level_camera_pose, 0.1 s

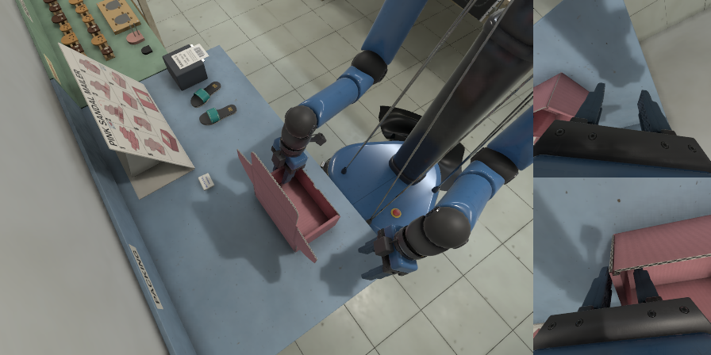R 23 808 400, -18 98 -12, 55 -1 -84, 36. L 221 754 131, -42 90 -13, -5 -16 -99, 53. Base. Camera 1657, -3 90 43, 100 3 0
R506702350482598488555499416036 L555689283458590487495484401053 B500500500

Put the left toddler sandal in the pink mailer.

R507692350479597486555500416036 L555689283458590487495483401053
